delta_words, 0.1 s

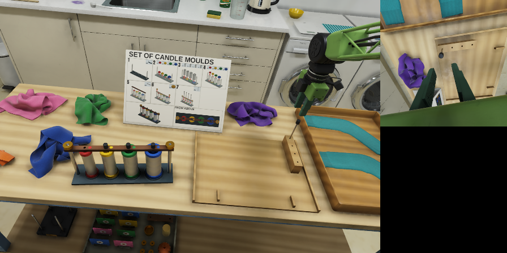R 437 565 716, 0 100 0, 7 0 -100, 36. Base. Camera 760, 5 68 73, 100 -8 0

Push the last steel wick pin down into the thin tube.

R right 16 down 21 away 3 tipaway 0 B500500500
